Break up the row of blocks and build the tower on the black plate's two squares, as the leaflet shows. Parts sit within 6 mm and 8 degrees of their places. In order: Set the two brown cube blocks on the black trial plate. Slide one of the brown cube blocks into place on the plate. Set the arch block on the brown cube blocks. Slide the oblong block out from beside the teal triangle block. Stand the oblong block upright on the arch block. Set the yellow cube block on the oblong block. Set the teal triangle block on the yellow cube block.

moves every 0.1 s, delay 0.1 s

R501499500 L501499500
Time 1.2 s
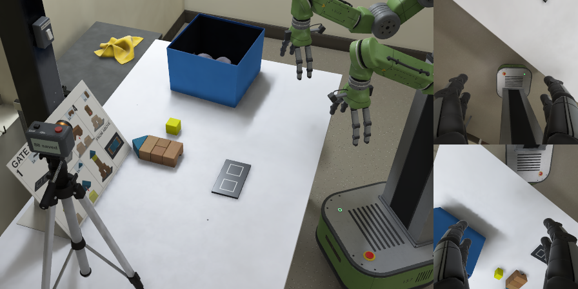C542 R576760642500600500530500405126t518426647i518574647m482574647r482426647e647726655 L608760560500600500470500595126t518574647i518426647m482426647r482574647e681719562

B502500500
B508501500
B517502500
L499501499 B526504500
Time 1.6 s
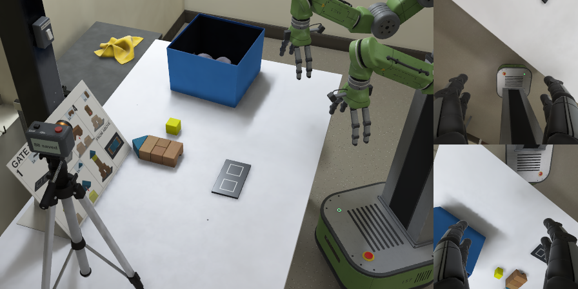C542 R575760642500600500530500405126t518426647i518574647m482574647r482426647e646725655 L606760560500600500470500595126t518574647i518426647m482426647r482574647e680719562

B535505500
B542506500
B548506500
B553507499
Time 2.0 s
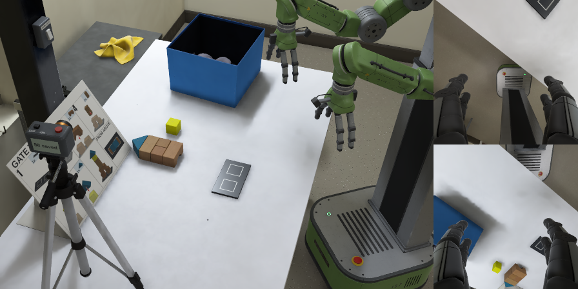C542 R558760634500600500530500405126t518426647i518574647m482574647r482426647e629725647 L590760552500600500470500595126t518574647i518426647m482426647r482574647e663719554

B557508499
B560508500
B562508500
B562508500
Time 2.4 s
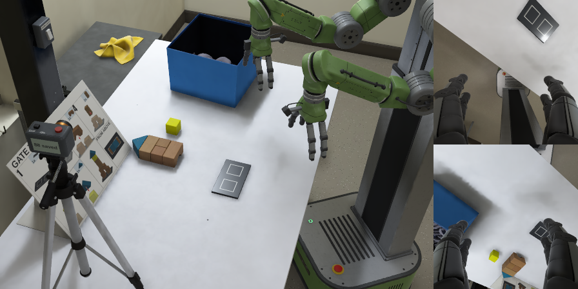C542 R539760625500600500530500405126t518426647i518574647m482574647r482426647e613725639 L571760543500600500470500595126t518574647i518426647m482426647r482574647e647719546

B561508500
B558508500
B555508499
R503499501 B550507499
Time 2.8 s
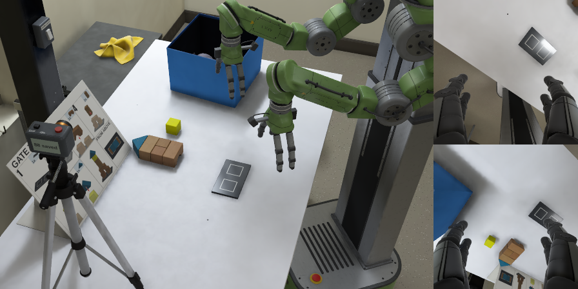C542 R516761614500600500530500405126t518426647i518574647m482574647r482426647e590725628 L547761532501600500470500595126t518574647i518426647m482426647r482574647e624719535

B544506500
B537505500
B530504500
B521503500
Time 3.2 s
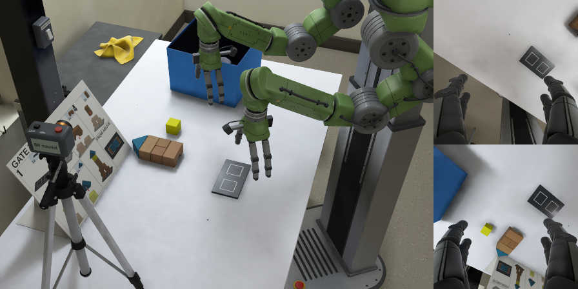C542 R500761607500600500530500405126t518426647i518574647m482574647r482426647e573725620 L531760525501600500470500595126t518574647i518426647m482426647r482574647e607719527

B513502500
hold
hold
hold
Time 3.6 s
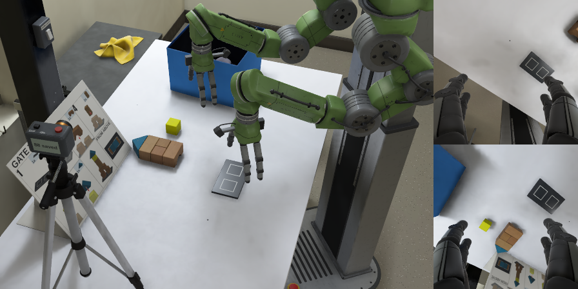C542 R496761605500600500530500405126t518426647i518574647m482574647r482426647e567725618 L527760523501600500470500595126t518574647i518426647m482426647r482574647e601719524

hold
hold
hold
hold
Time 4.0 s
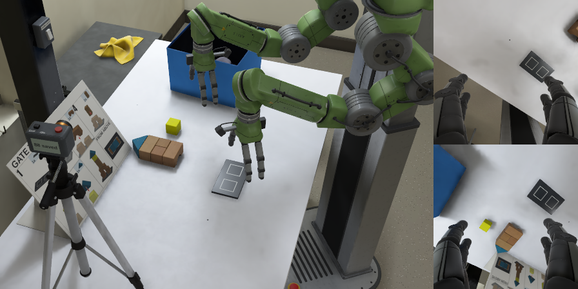C542 R496760605500600500530500405126t518426647i518574647m482574647r482426647e567725618 L528760523500600500470500595126t518574647i518426647m482426647r482574647e601719524

hold
hold
R499504499500502502500t500502500i500499500m500499500r500501500 L498499496500499500500
R493510497500504504500t500507500i500493500m500493500r500507500e499510499 L492499490500497500500
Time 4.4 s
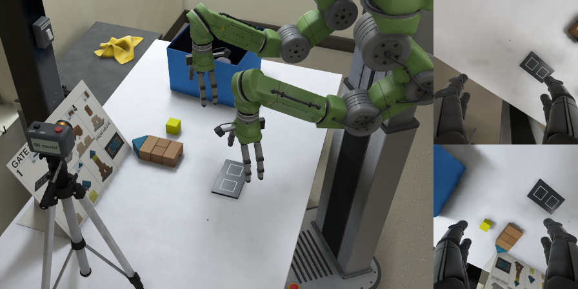C542 R496761605499600500529500404126t518426647i518574647m482574647r482426647e567726617 L527760522500600500469500595126t518574647i518426647m482426647r482574647e601719524

R486518493500507507500t500510500i500491500m500491500r500509500 L483500482500495500500
R480526491500511509500t500508502i500488503m500488503r500512503 L475500475500493500500
R473534488500514512500t500499500i500500499m500500499r500500499 L468500467500491500500
R469539486500516515500t500500499i500498499m500498499r500502499e501526498 L465499462500490501500e478498494
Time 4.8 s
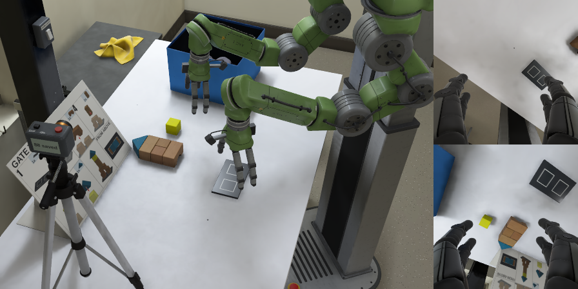C542 R489769602490600501517503402112t518436648i518564648m482564648r482436648e566733617 L519760515501600501462500593126t518574647i518426647m482426647r482574647e594719524

R468541485500517516500e504511500 L469499459499489501500e465498487
R470541485499518517500t500503499 L477498457499488500500
R470541485499517517500t500508502i500488502m500488502r500512502 L488498455499487501500
R470541485499517517500t500519503i500472502m500472502r500528502 L500499453499486501500
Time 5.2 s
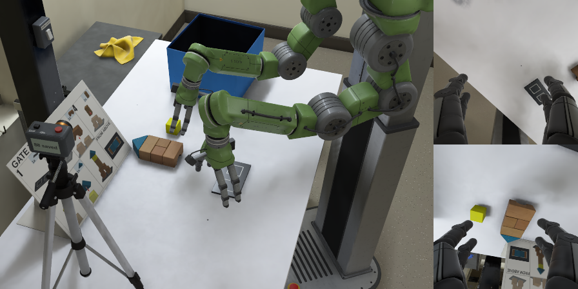C542 R475787596471595507492505400110t518436646i518563647m482563647r482437647e566740616 L507760497501600501448500585126t518574647i518426647m482426647r482574647e579718518

R473537486500515515500t500501500i500501500m500501500r500499500 L512499452499486501500
R477531488500513513500t500495498 L519499452500485501500
R483522492500509510500 L521500456500486501500
R490514495499506507500 L518499462499489500500
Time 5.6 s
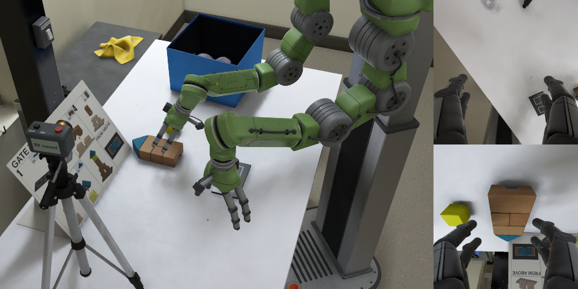C542 R463802591455588515470501405105t518439647i518560647m482560647r482440647e561745613 L513760476500600501429499571126t518574647i518426647m482426647r482574647e578717511

R496507498 L514499473499492500500
L509499483499495500500
L505499493499497500500
L502499498
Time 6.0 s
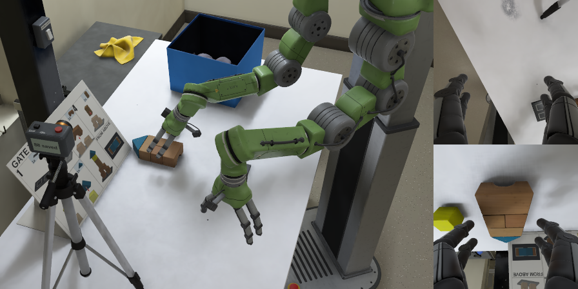C542 R462804590453587516468500405108t518438646i518562647m482562647r482438647e561745613 L516760467500600501424499565126t518574647i518426647m482426647r482574647e579717508

R500499501
hold
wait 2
L502499501
R501499501 L502499502
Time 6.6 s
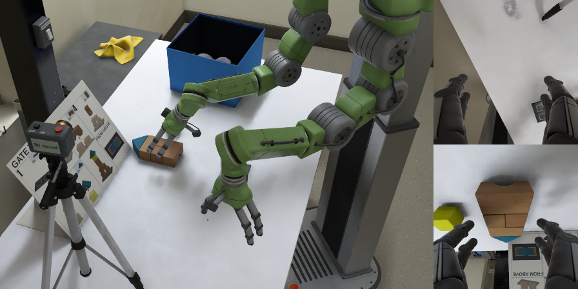C542 R461804590453587516468500405108t518438646i518562647m482562647r482438647e561745613 L517760467500600500424500564126t518574647i518426647m482426647r482574647e579717508

hold
hold
hold
R501503501t500507501i500496500m500496500r500504500
R501507501
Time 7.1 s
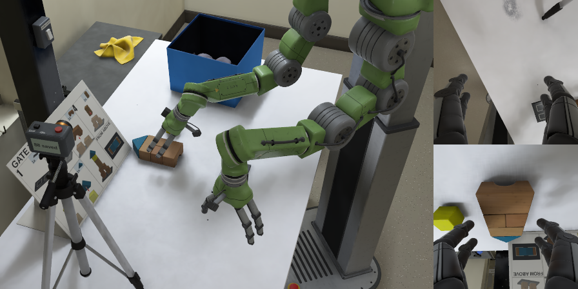C542 R461804590453587516468500405108t518438646i518562647m482562647r482438647e561745613 L517760467500600500424500564126t518574647i518426647m482426647r482574647e579717508

R501513501t500506500i500496500m500496500r500504500
R501516500t500501500i500496500m500496500r500504500
R501519500500500501500i500496500m500496500r500504500
R500518500t500501500i500496500m500496500r500504500
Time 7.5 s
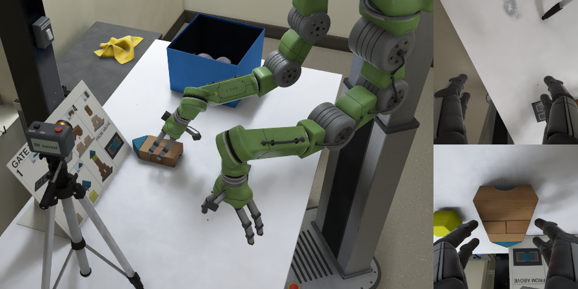C542 R461809591453587516468500405097t518445647i518558647m482558647r482442647e561745613 L517760467500600500424500564126t518574647i518426647m482426647r482574647e579717508

R500514501i500496500m500496500r500504500
R501508501t500503500i500495500m500495500r500505500
R501503501t500503500
Rt500503500i500495500m500495500r500505500
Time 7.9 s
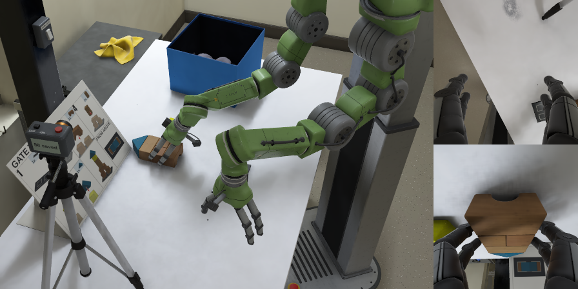C542 R461815590452586516468500405090t518446647i518552647m482552647r482448647e560746612 L517760467500600500424500564126t518574647i518426647m482426647r482574647e579717508

Rt500503500i500495500m500495500r500505500
Rt500503500i500495500m500495500r500505500
R501500500t500503500i500501500m500501500r500499500
Rt500501500i500501500m500501500
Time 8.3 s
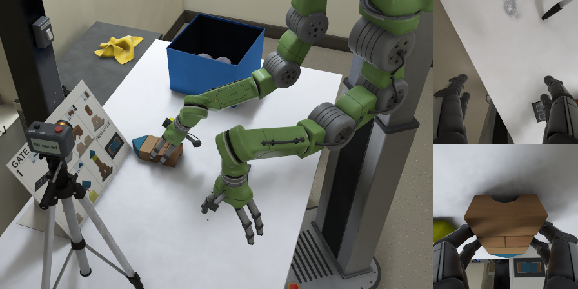C542 R461815590452586516468500405084t518449647i518549647m482549647r482450647e560746612 L517760467500600500424500564126t518574647i518426647m482426647r482574647e579717508

Rt500503500i500493500m500493500r500507500
Rt500508500i500485500m500485500r500515500
Rt500512500i500480499m500480499r500520499
Rt500512500
hold
R500500501r500519499
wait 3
R501494501
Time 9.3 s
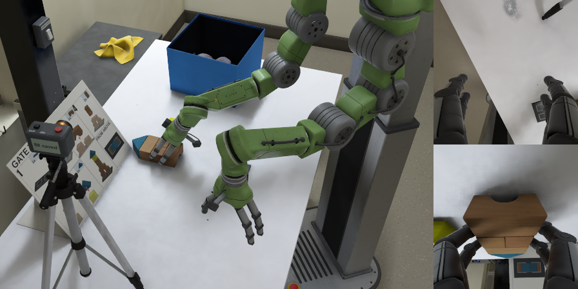C542 R461815590452586516468500405081t518451647i518548647m482548647r482451647e560746612 L517760467500600500424500564126t518574647i518426647m482426647r482574647e579717508

R501487501
R500477500500500500500
R501469500
R506464497
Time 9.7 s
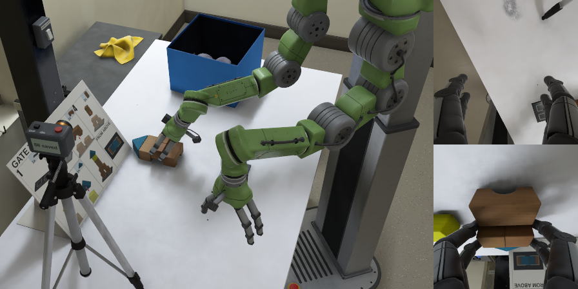C542 R461807590452586516468500405081t518451647i518548647m482548647r482451647e561745613 L517760467500600500424500564126t518574647i518426647m482426647r482574647e579717508

R513465494
R523474488
R533483482
R544493477
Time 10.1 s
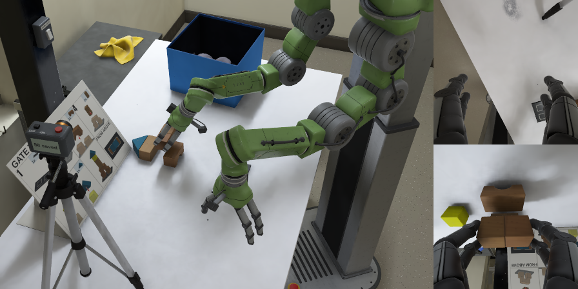C542 R468797587452586516468500405081t518451647i518548647m482548647r482451647e565745614 L517760467500600500424500564126t518574647i518426647m482426647r482574647e579717508

R550499474
R552504473
R552507473
R552512473
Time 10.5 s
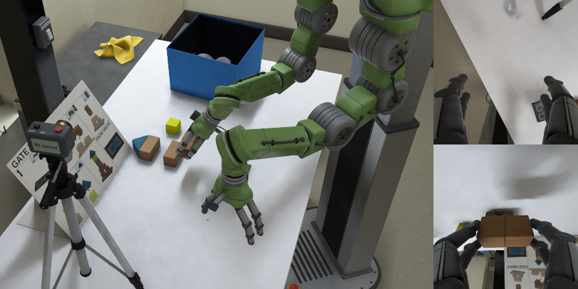C542 R488796576452586516468500405081t518451647i518548647m482548647r482451647e573745618 L517760467500600500424500564126t518574647i518426647m482426647r482574647e579717508

R552515474
R551518474
R548518475
R541518479
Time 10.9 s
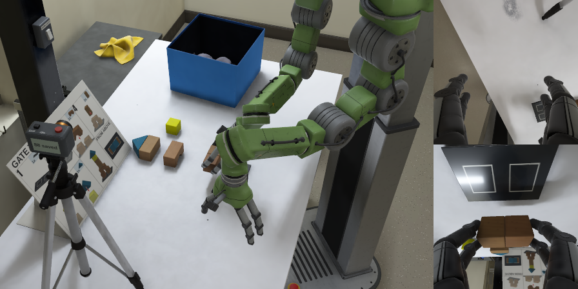C542 R508803565452586516468500405081t518451647i518548647m482548647r482451647e576745622 L517760467500600500424500564126t518574647i518426647m482426647r482574647e579717508

R532516484
R521513490
R512509494
R506505498
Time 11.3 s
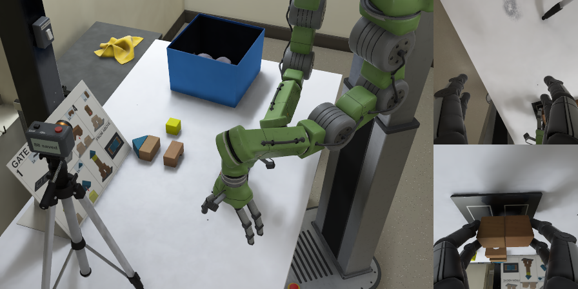C542 R520809559452586516468500405081t518451647i518548647m482548647r482451647e575746621 L517760467500600500424500564126t518574647i518426647m482426647r482574647e579717508

hold
hold
hold
R500501501
R500503501
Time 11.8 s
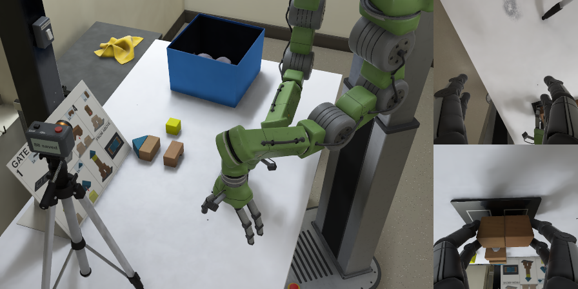C542 R521810558452586516468500405081t518451647i518548647m482548647r482451647e575746621 L517760467500600500424500564126t518574647i518426647m482426647r482574647e579717508

R500505501
R500506500
R500506500
R501504501500499500500
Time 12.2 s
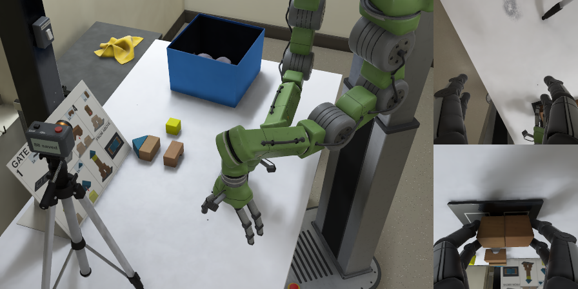C542 R520812558452586516468500405081t518451647i518548647m482548647r482451647e574746621 L517760467500600500424500564126t518574647i518426647m482426647r482574647e579717508

R501502501
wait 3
R500500501t500506500i500491500m500491500r500510500
Rt500501500i500500501m500500501r500500501
Rt500499500i500501500m500501500r500499500
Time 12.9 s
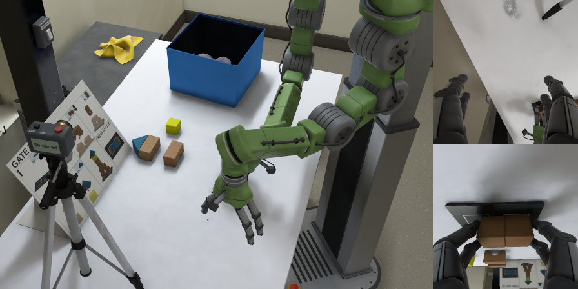C542 R520813558452586516469500405083t518450647i518549647m482549647r482450647e574747621 L517760467500600500424500564126t518574647i518426647m482426647r482574647e579717508

R501498501t500498500i500502500m500502500r500498500
R501495501t500498500i500502500m500502500r500498500
R501490501t500497500i500502500m500502500r500497500
R501484501500498499500t500496500i500505500m500504500r500496500
R501479502501496497500r500497500
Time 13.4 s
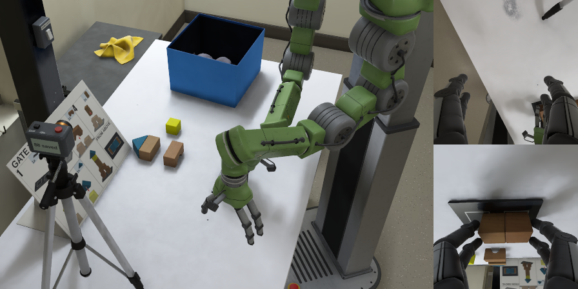C542 R520809558453587515470500405089t518446647i518552647m482552647r482447647e575746621 L517760467500600500424500564126t518574647i518426647m482426647r482574647e579717508

R500476503503491494500m500503500
R500476504505487492500
R500481505506483489500
R500488505507480486500
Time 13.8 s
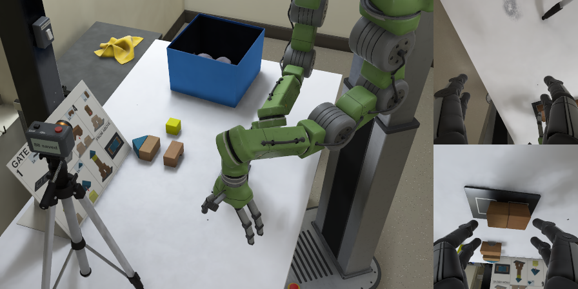C542 R520801559459590513484507402094t518445647i518555647m482554647r482445647e575745623 L517760467500600500424500564126t518574647i518426647m482426647r482574647e579717508

R500495506508478485500
R500500506509477485500
R500503506509477485500
R500504506508477485500
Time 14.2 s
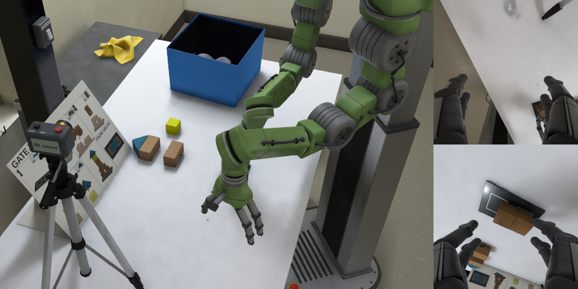C542 R521800562475596513518518403094t518445647i518555647m482554647r482445647e575743621 L517760467500600500424500564126t518574647i518426647m482426647r482574647e579717508

R501504505507480487500
R501503504506483489500
R501502503504488492500
R500501502502492495500
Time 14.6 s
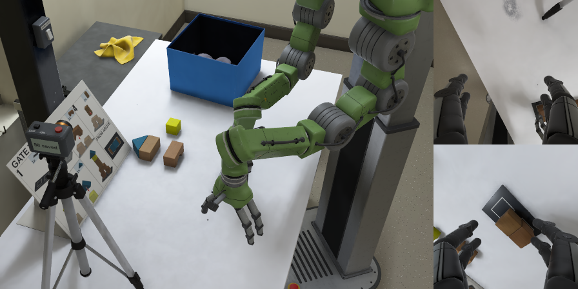C542 R521801563488598517546521414094t518445647i518555647m482554647r482445647e573742617 L517760467500600500424500564126t518574647i518426647m482426647r482574647e579717508

R501501502501496497500
R501501501501499499500
R501500501
hold
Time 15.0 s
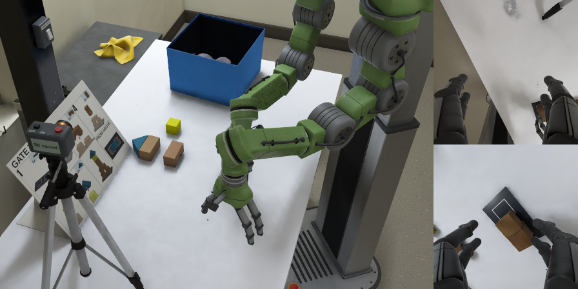C542 R521802564491598518551520417094t518445647i518555647m482554647r482445647e571742615 L517760467500600500424500564126t518574647i518426647m482426647r482574647e579717508

Rt500505500i500498500m500499500r500502500
R500499501500498499500t500507500i500496500m500496500r500504500
R500500500501495497500
R500500500503492495500t500503500i500496500r500504500
R500500500504489493500i500496500m500496500r500504500
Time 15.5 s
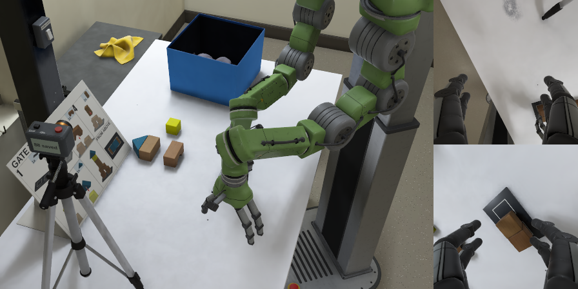C542 R521802564492598518554520418085t518451647i518552647m482552647r482448647e571741615 L517760467500600500424500564126t518574647i518426647m482426647r482574647e579717508

R499500500505485490500i500496500r500504500
R499501501506482488500t500501500i500496500m500496500r500504500
R499501500507480487500t500502500i500496500m500496500r500504500
R500501500507480486500t500503500i500496500m500496500r500504500
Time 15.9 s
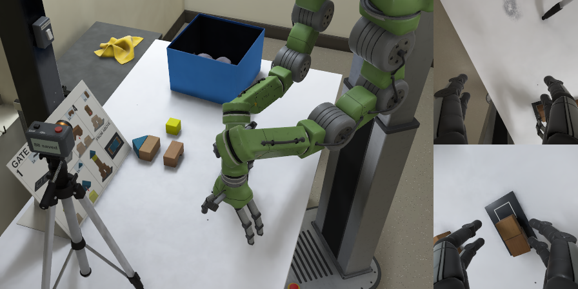C542 R521802564501597525572517433080t518451647i518548647m482548647r482452647e567739610 L517760467500600500424500564126t518574647i518426647m482426647r482574647e579717508

R500502500507481487500t500503500i500496500m500496500r500504500
R500503500506482488500t500503500i500496500m500496500r500504500
R500507500505484490500t500503500i500495500m500496500r500505500
R500509500504488492500t500503500i500495500m500496500r500505500
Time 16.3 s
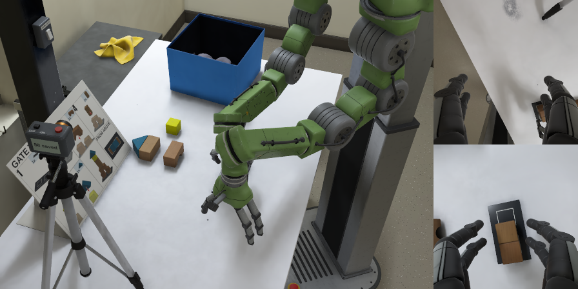C542 R521803564511593536590507456073t518455647i518544647m482544647r482456647e561736602 L517760467500600500424500564126t518574647i518426647m482426647r482574647e579717508

R500513501503492495500t500504500i500495500m500495500r500505500
R500515500501495497500t500504500i500495500m500495500r500505500
R501515501t500505500i500495500m500495500r500505500
R501513501t500505500i500495500m500495500r500505500
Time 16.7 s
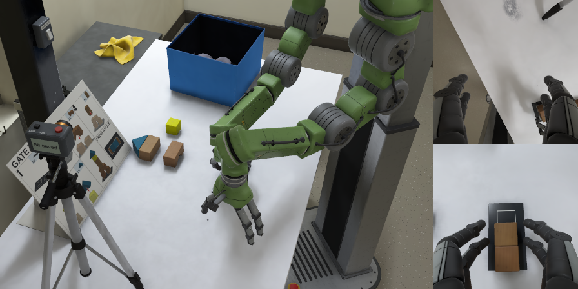C542 R521809564514590542595500469062t518459647i518537647m482538647r482463647e558736598 L517760467500600500424500564126t518574647i518426647m482426647r482574647e579717508

R501509501t500505500i500495500m500495500r500505500
R500506500t500505500i500495500m500494500r500505500
Rt500505500i500494500m500494500r500506500
Rt500505500i500494500m500494500r500506500
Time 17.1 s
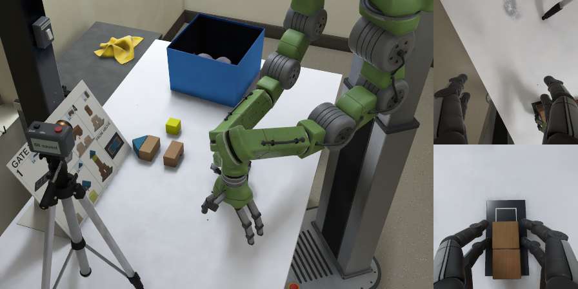C542 R521813564514590541595500469052t518465647i518533647m482533647r482467647e558737597 L517760467500600500424500564126t518574647i518426647m482426647r482574647e579717508

Rt500506500i500494500m500494500r500506500
Rt500506500i500494500m500494500r500506500
Rt500506500i500499500m500499500r500501500
Rt500502500i500496499m500496499r500504499
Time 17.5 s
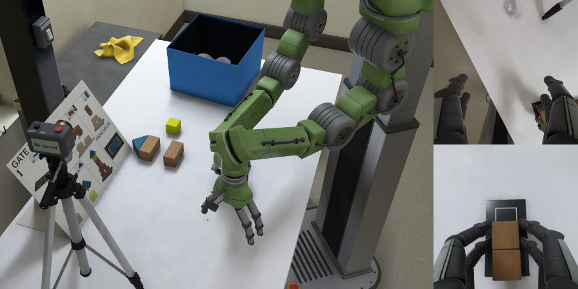C542 R521813564514590541595500469040t518471647i518528647m482528647r482472647e558737597 L517760467500600500424500564126t518574647i518426647m482426647r482574647e579717508

Rt500506498i500489497m500489497r500511497
Rt500510496i500482494m500482494r500518494
Rt500512496i500480494m500480494r500519494
Rm500481494
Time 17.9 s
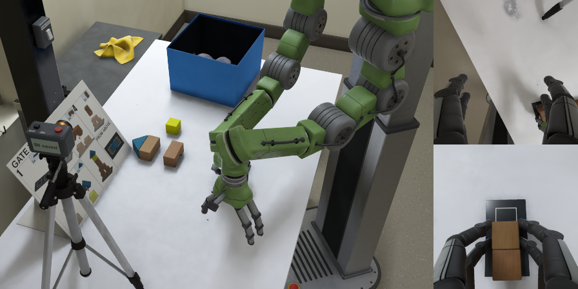C542 R521813564514590541595500469038t518472647i518527647m482527647r482473647e558737597 L517760467500600500424500564126t518574647i518426647m482426647r482574647e579717508

Ri500482495
hold
R501499501
R501499502
R502498504
R503497507
R504497510500501500500
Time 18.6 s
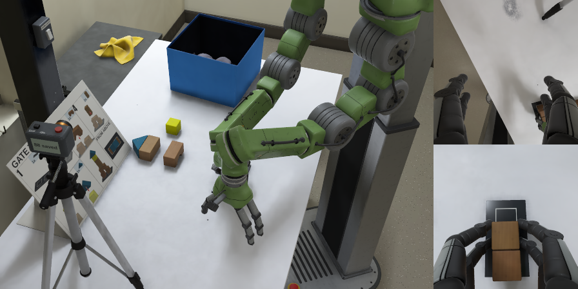C542 R521813564514590541595500469037t518472646i518526647m482527647r482473647e558737598 L517760467500600500424500564126t518574647i518426647m482426647r482574647e579717508

R505498512
R506499512
R506501512500501500500
R504502509
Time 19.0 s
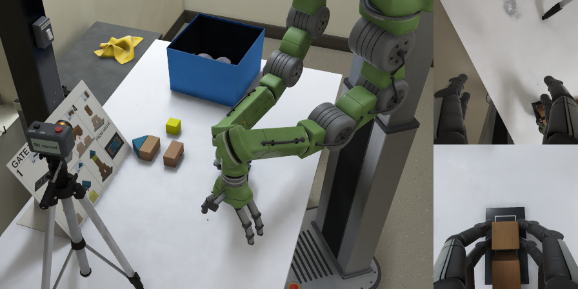C542 R523812568514590541595500468037t518472646i518526647m482527647r482473647e561738602 L517760467500600500424500564126t518574647i518426647m482426647r482574647e579717508

R502502506
R502502504
hold
R501500501
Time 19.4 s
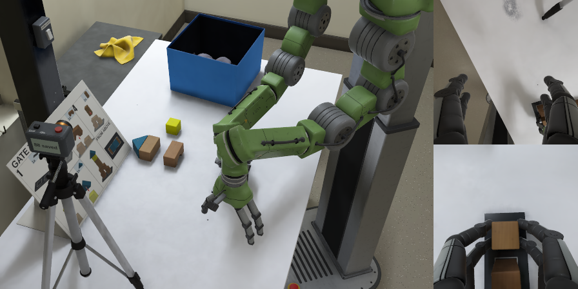C542 R524813571514590541595500467037t518472646i518526647m482527647r482473647e562738604 L517760467500600500424500564126t518574647i518426647m482426647r482574647e579717508

Re501503501
hold
hold
Rt500509498i500486496m500486496r500514496
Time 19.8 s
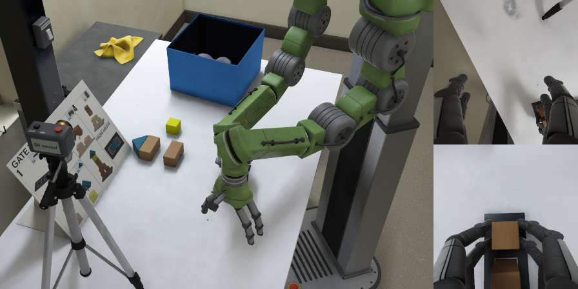C542 R524813571514590541595500467037t518472646i518526647m482527647r482473647e562739604 L517760467500600500424500564126t518574647i518426647m482426647r482574647e579717508

R501501501t500503499i500495499m500495499r500505499
R501500501t500499500i500501500m500501500r500499500
R501498501t500499500i500501500m500501500r500499500
R500495501t500498500i500502500m500502500r500498500
R500490501t500498500i500502500m500502500r500498500
R500482501t500494500i500507500m500506500r500494500
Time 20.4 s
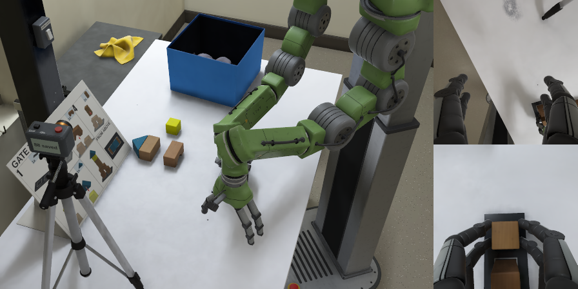C542 R524812571514590541595500467042t518470647i518529647m482529647r482470647e562738604 L517760467500600500424500564126t518574647i518426647m482426647r482574647e579717508

R499475501500500501500t500490500i500512500m500511500r500489500
R493473503t500491500m500511500
R486475505499500500500t500494500
R475482508498500500500
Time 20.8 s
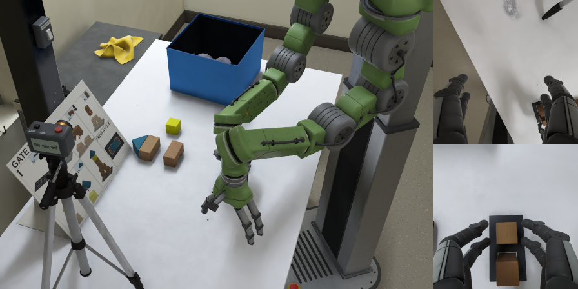C542 R522802572513591540595501468062t518461647i518539647m482539647r482461647e562735605 L517760467500600500424500564126t518574647i518426647m482426647r482574647e579717508

R466490511497500501500
R457497514497500502500
R452501516496500502500
R450503516496500502500
